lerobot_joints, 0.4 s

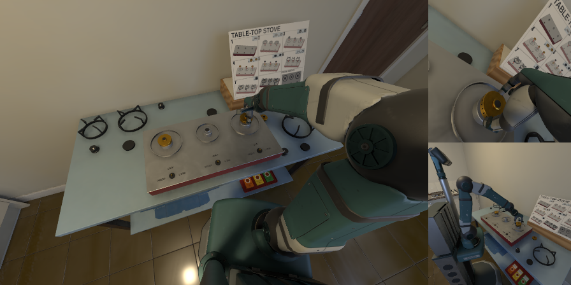R joints -11 2 128 13 0, 507 103 131, 0 0 -100, 98 19 0, 35, tips 15 13 124, 15 80 125, 6 45 63. Torso joints 479. Base. Camera 10 183 658, 54 8 -84, 14 -99 0
{"j1.pos": -11.1, "j2.pos": 2.2, "j3.pos": 128.2, "j4.pos": 12.6, "j5.pos": 0.2, "grip.pos": 36, "thumb_x.pos": 15.2, "thumb_y.pos": 13.2, "thumb_z.pos": 124.5, "index_x.pos": 15.3, "index_y.pos": 80.5, "index_z.pos": 125.4, "middle_x.pos": 6.4, "middle_y.pos": 44.8, "middle_z.pos": 63.0, "t1.pos": 479.3, "forward.pos": 0.0, "left.pos": 0.0, "turn_left.pos": 0.0}

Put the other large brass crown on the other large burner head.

{"j1.pos": -11.0, "j2.pos": 2.9, "j3.pos": 128.8, "j4.pos": 11.3, "j5.pos": 0.0, "grip.pos": 20, "thumb_x.pos": 16.2, "thumb_y.pos": 28.8, "thumb_z.pos": 122.5, "index_x.pos": 16.1, "index_y.pos": 65.9, "index_z.pos": 123.3, "middle_x.pos": 6.4, "middle_y.pos": 44.9, "middle_z.pos": 62.9, "t1.pos": 479.3, "forward.pos": 0.1, "left.pos": 0.0, "turn_left.pos": 0.0}
